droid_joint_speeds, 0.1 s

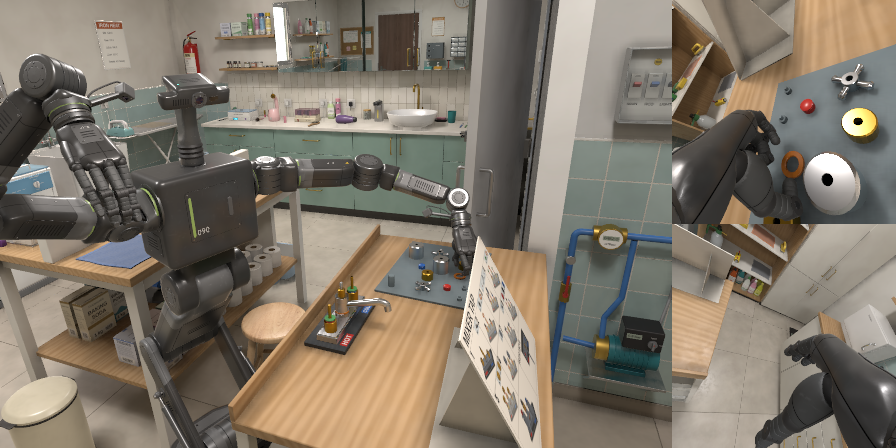R joints 139 65 -83 100 -82 106 -144, 368 -341 465, 0 0 -100, 100 0 0, 96, tips 15 -12 123, 21 106 124, 4 106 125, -13 107 122, -28 104 102. L joints 82 64 -101 43 139 -62 -78, 507 558 27, 0 0 -100, -75 66 0, 29, tips 16 -16 107, 16 -78 107, 6 -43 74, -10 -40 66, -22 -39 60. Torso joints 328. Base. Camera 1116 -592 703, -65 66 -37, 72 69 -4

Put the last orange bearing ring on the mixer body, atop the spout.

[0.00, 0.00, 0.00, 0.00, 0.00, 0.00, 0.00, 0.00, 0.000, 0.000, 0.000, 0.000, 0.000, 0.000, 0.000, 0.000, 0.000, 0.000, 0.000, 0.000, 0.000, 0.000, 0.000, -0.15, -0.08, 0.08, -0.14, 0.06, 0.02, -0.10, 0.69, 0.000, 0.000, 0.000, 0.000, 0.000, 0.000, 0.000, 0.000, 0.000, 0.000, 0.000, 0.000, 0.000, 0.000, 0.000, 0.000, 0.000, 0.000, 0.00]
